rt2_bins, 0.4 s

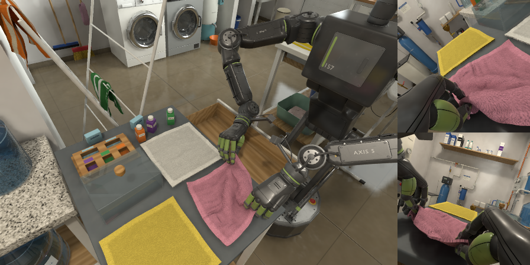R 556 -57 886, 51 46 -73, 82 1 57, 0, tips 15 39 124, 22 50 126, 5 48 126, -12 46 122, -28 49 109. L 619 104 883, 8 -10 -99, -99 8 -9, 0, tips 24 -54 117, 20 -68 125, 5 -38 120, -13 -50 121, -28 -51 109. Base. Camera 982 231 1495, -48 -53 -70, -78 62 6

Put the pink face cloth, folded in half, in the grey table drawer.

0 128 128 128 128 128 128 255 128 128 128 128 128 128 128 128 128 128 128 128 128 128 128 128 129 128 128 128 128 255 128 128 128 128 128 128 128 128 128 128 128 128 128 128 128 128 128 128
